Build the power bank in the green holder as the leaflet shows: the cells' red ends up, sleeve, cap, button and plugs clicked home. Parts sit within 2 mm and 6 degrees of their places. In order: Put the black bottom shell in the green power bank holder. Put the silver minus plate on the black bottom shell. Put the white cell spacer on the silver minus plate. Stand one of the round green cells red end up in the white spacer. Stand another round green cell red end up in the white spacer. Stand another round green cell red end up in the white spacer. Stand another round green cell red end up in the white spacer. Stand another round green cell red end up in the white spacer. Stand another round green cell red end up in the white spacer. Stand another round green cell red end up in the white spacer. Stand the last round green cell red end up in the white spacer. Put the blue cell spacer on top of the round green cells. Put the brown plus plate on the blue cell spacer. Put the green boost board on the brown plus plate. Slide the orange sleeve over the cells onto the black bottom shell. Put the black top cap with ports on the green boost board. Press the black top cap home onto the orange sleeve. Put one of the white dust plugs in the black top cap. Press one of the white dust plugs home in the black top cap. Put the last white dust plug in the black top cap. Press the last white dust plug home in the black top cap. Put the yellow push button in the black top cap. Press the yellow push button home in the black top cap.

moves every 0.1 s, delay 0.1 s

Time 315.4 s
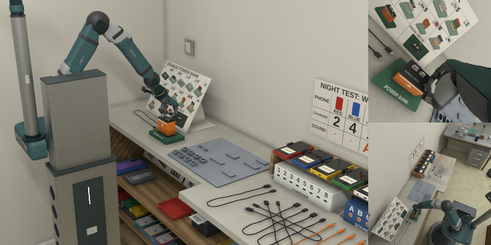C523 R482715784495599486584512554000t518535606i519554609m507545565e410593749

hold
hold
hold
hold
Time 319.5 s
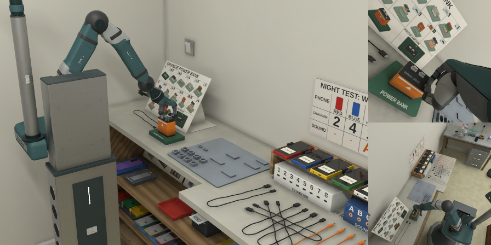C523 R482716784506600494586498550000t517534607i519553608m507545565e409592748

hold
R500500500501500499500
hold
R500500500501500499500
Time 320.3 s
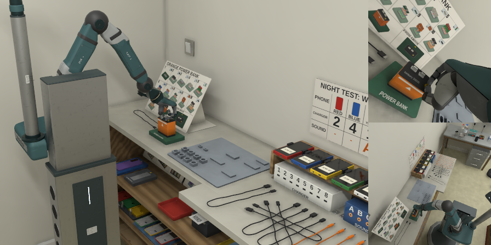C523 R482716784508600496587495550000t517534607i519553608m507545565e409592748

R500500499501500499500
hold
R500500500501500499500t501505497i501497498
hold
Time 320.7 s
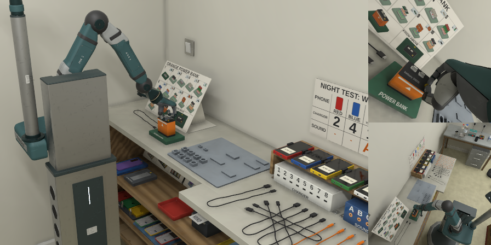C523 R482716784510599497587493549000t517534607i519553608m507545565e409592748

R500500500501500499500
hold
hold
R500500500501500499500
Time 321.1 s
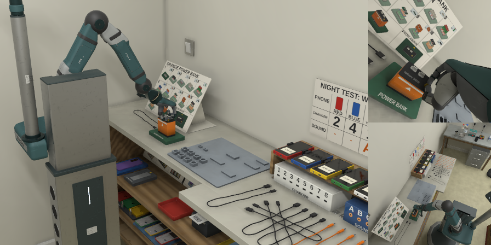C523 R482716784511599498587492549000t517535606i519554608m507545565e409592748

hold
R500500500501500499500
hold
R500500500501500499500
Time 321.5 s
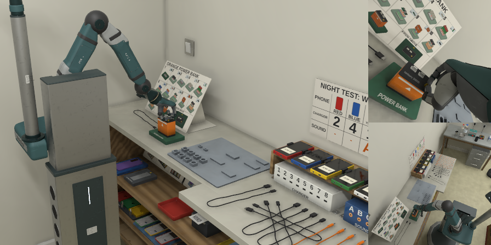C523 R482716784512599499587490549000t517535606i519554608m507545565e409592748

hold
hold
R500501500501500499500
hold
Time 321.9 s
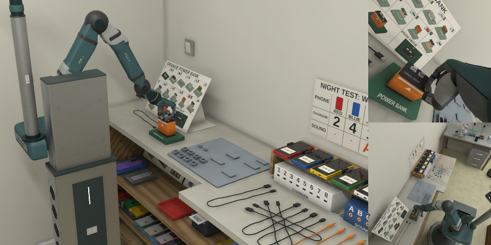C523 R482716784513599499587488548000t517535606i519554608m507545565e409592748

hold
R500500500500500499500
R499500500501500499500
hold
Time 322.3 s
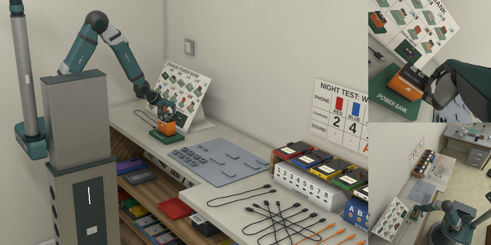C523 R482716784515599500587487548000t517535606i519554608m507545565e409592748

R500500500501500499500
hold
R500500499500500499500
R500500499500500499500
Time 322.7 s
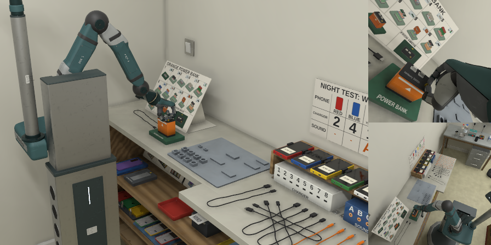C523 R482716784516599501587485548000t517535606i519554608m507545565e409592748

R500500500501500499500
hold
hold
R500500500500500500500t501503499i500497498
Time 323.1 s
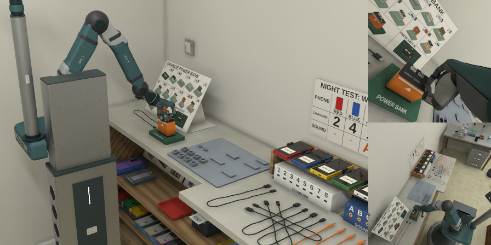C523 R482716784517598502587484547000t517535606i519554608m507545565e409592748

Rt500501500i500499500
Rt500499500i500501500
Rt500496501i500504500
Rt500494501i500505500
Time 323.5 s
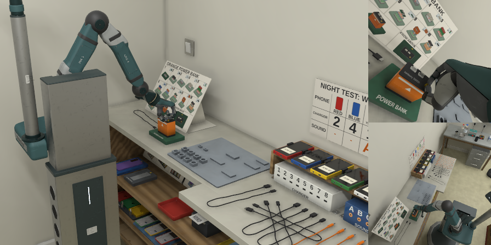C523 R482716784517598502587484547000t517534606i519554608m507545565e409592748

Rt500498500i499507500m500499503
Rm500499506
Rt500502499m499500506
Rm499500506
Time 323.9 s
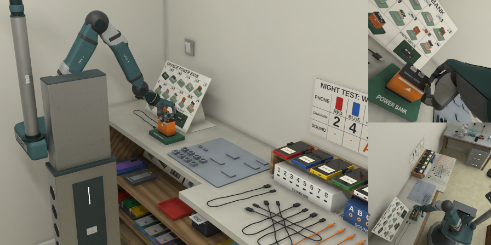C523 R482716784517598502587484547006t517531607i518562608m507544569e409592748

R500498500
R500496500m500500502
Rm500500501
R499499500
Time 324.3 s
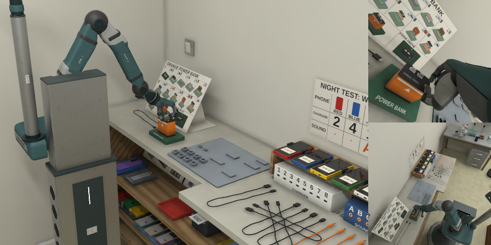C523 R482715784517598502587484547006t517532606i518562608m506544573e409592748

Rm500500501
hold
Rt500505500i500494499
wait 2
Ri500495500
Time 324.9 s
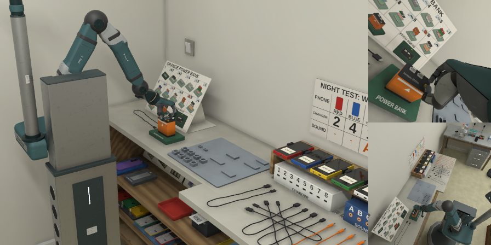C523 R482715784517598502587484547000t517536606i518558608m506544574e408591748

Ri500495500
Rt500501500
Rt500502500i500496500
Rt500503500i500497500
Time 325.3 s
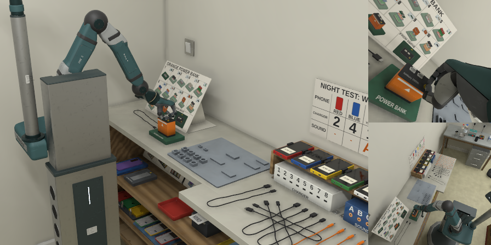C523 R482715784517598502587484547000t517537606i519553608m506544574e408591748

Rt500504500
Rt500504500
Rt501502499i501497498
Rm500500498
Rm500500497
Rm500500497
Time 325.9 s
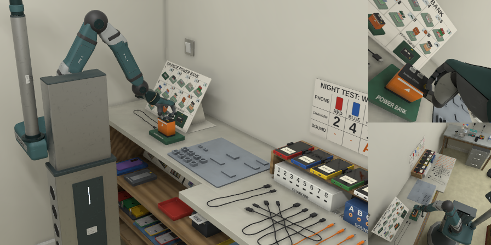C523 R482715784517598502587484547000t518540606i520551608m506544573e408591748

R500503499t500502499m500500497
R499507499m500500497
R499508500
R499508500t501505498i501495498
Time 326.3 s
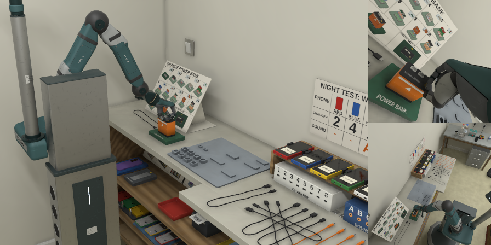C523 R481716784517598502587484547000t517540606i520551607m506544569e409592748

R500510500t502512493i502488493
R500510500t503519488i503483488m500500498
R500510500i503483488m500500497
hold
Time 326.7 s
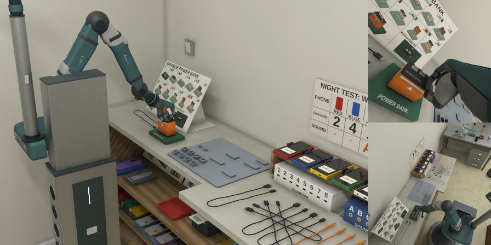C523 R481717784518598502587483547000t517541605i520550606m506544568e410593748

Rm500500497
R501510499
R501509499t504518489i503483489
R501502499t503510499i501492500m500500501
R500494499t501489513i497516515m500500505
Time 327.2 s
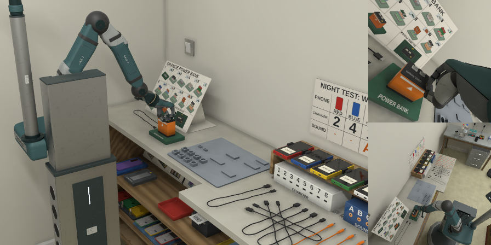C523 R481717784518598502587483547000t517541605i520550606m506544564e410593748

R497485496t499470517i496533516m500500509
R492478493t499468514i495540514
R487472490500501500500t498474506i498527504m500500505
R482471487t499487502i500511501
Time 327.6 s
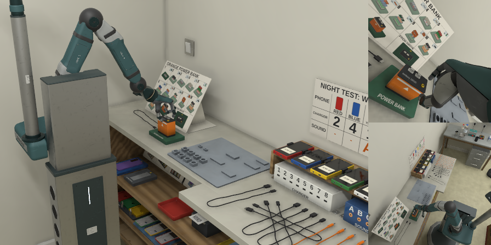C523 R479709782517598502587484547036t516513622i515584624m506544573e404589745

R483474488500501500500i501502500
R487480491
R493489495t499499500
Rt500499500
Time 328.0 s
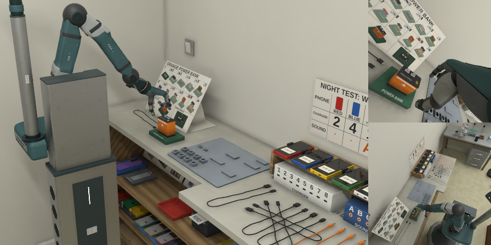C523 R473700778518598502587483546047t515505624i515590624m506543574e390584739

hold
hold
hold
hold
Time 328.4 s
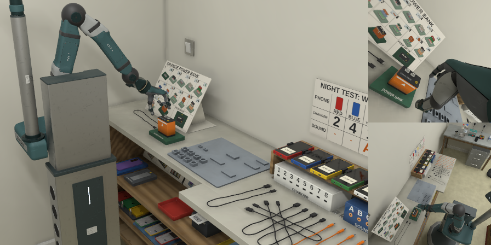C523 R472699778517598502587484546048t515504624i515590624m506543574e388583738

hold
hold
hold
hold
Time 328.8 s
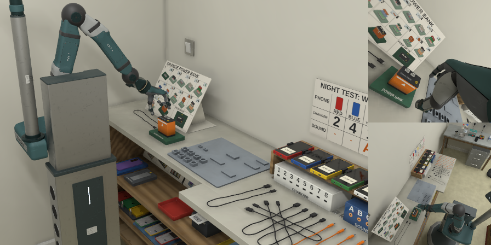C523 R472699778517598501587484546048t515504624i515590624m506543574e388583738

hold
hold
hold
hold
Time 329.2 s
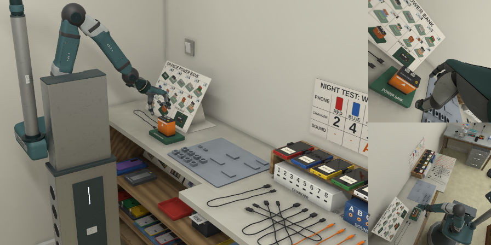C523 R472699778517598501587484546048t515504624i515590624m506543574e388583738

done
